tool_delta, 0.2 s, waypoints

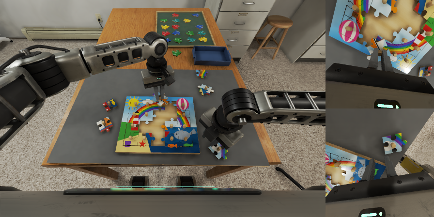R 163 446 161, 0 100 1, 58 1 -82, 26. L -13 434 340, 5 99 -15, -96 0 -28, 10. Base. Head 0 57. Camera 514, 0 84 54, 100 0 0

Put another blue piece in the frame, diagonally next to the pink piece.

R511523500500500500500 L521507503493500540490 B500500500
